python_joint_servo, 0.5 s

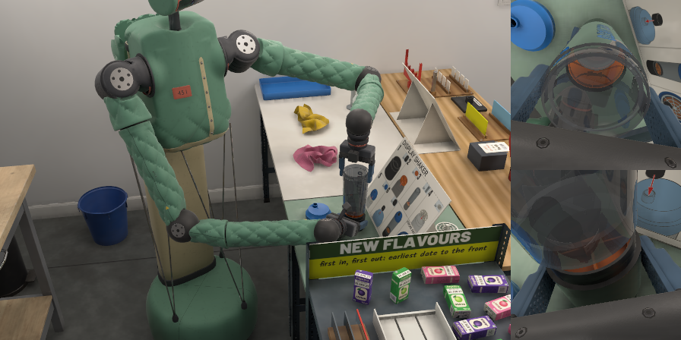R joints 29 -3 -50 75 -95 65 -73, 623 374 831, -33 88 -34, 94 35 0, 79. L joints 42 64 -46 123 -107 99 166, 620 374 1019, 0 0 -100, 89 46 0, 91. Torso joints 795. Base. Camera 1849 -757 2074, -73 43 -53, 53 85 -4
right.servo_j([0.508, -0.052, -0.879, 1.317, -1.658, 1.141, -1.273])
right.gripper.move(0.079)
left.servo_j([0.727, 1.126, -0.807, 2.139, -1.873, 1.722, 2.906])
left.gripper.move(0.091)
torso.move(0.795)
base.move(0.000, 0.000, 0.000)

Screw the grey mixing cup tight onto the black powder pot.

right.servo_j([0.508, -0.052, -0.880, 1.316, -1.660, 1.142, -1.273])
right.gripper.move(0.073)
left.servo_j([0.712, 1.119, -0.816, 2.125, -1.895, 1.704, 2.898])
left.gripper.move(0.085)
